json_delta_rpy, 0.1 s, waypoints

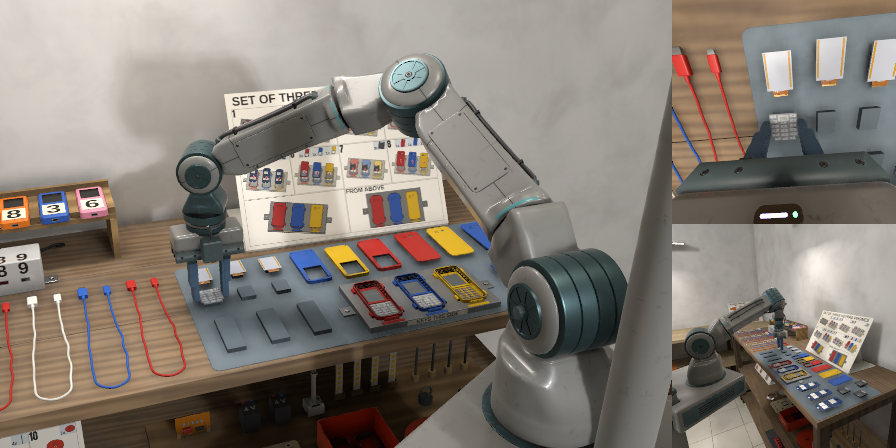R 654 40 21, 0 -1 -100, -47 -88 0, 38. Base. Camera -242 778 716, 58 -68 -44, -76 -65 2

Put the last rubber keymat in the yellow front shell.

{"arm": {"position": {"x": -1.0, "y": -0.4, "z": 11.9}, "rotation": {"roll": -0.1, "pitch": 0.0, "yaw": 0.2}, "grip": 0.33}, "base": {"forward": -0.2, "left": 0.0, "turn_left": -0.1}}
